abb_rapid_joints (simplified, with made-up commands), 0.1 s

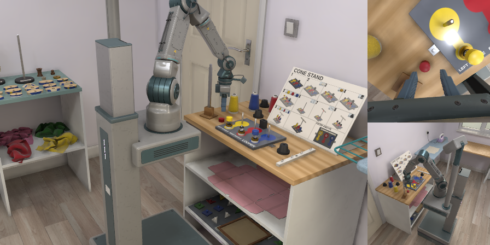R joints -40 28 -34 126 28 34 22, 445 77 840, -2 0 -100, -59 -80 1, 44. Torso joints 466. Base. Camera -706 -1329 1524, 50 77 -39, 84 -54 1
MoveAbsJ [-40.4,28.1,-34.3,126.1,28.4,34.4,21.5], v10, fine, tool0;
g_MoveTo 44.0;
Set_torso [465.8];
Set_base [0.0,0.0,0.0];

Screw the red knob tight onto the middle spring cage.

MoveAbsJ [-37.8,30.8,-29.6,126.3,30.5,30.3,15.7], v200, fine, tool0;
